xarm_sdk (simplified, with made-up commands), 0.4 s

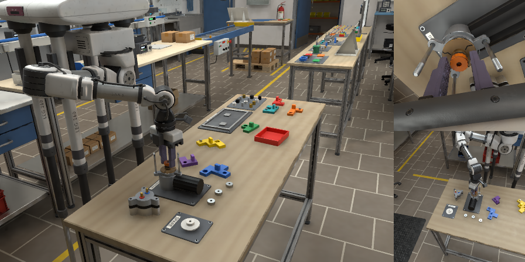R 577 -92 101, -1 0 -100, 100 -7 -1, 31. Base. Camera 1315 -788 628, -60 70 -39, 76 64 -4
arm.set_servo_cartesian([577.5, -92.1, 100.6, -179.4, 0.2, 86.0])
arm.set_gripper_position(236)
base.move(0.0, 0.0, 0.0)

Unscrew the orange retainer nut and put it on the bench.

arm.set_servo_cartesian([577.4, -92.2, 100.5, -179.4, 0.3, 91.8])
arm.set_gripper_position(151)
base.move(0.0, -0.1, 0.0)
